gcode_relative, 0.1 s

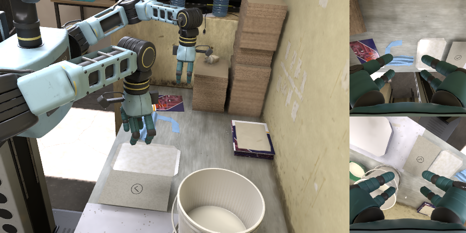R 388 -170 1048, 1 -3 -100, -45 89 -4, 49, tips 19 -31 116, 19 34 119, -19 34 119, -19 -34 119. L 481 241 1023, 0 -3 -100, 0 -100 3, 51, tips 19 32 117, 19 -35 120, -19 -35 120, -19 35 120. Base. Camera 517 -799 1528, -5 84 -54, 99 10 6

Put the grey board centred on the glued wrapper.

T1 G91 G1 X-1.3 Y0.4 Z-9.4 A-0.4 B-0.5 C6.7 S32.9
T1 M100 (thumb) 0.0 2.7 -0.4
T1 M100 (index) 0.0 -2.5 -1.1
T1 M100 (middle) 0.0 -2.5 -1.1
T1 M100 (ring) 0.0 2.5 -1.1
T2 G91 G1 X-5.8 Y-15.4 Z-3.4 A-0.4 B-0.2 C0.0 S33.4
T2 M100 (thumb) 0.0 -3.3 -1.2
T2 M100 (index) 0.0 1.9 -1.6
T2 M100 (middle) 0.0 1.9 -1.6
T2 M100 (ring) 0.0 -1.9 -1.6
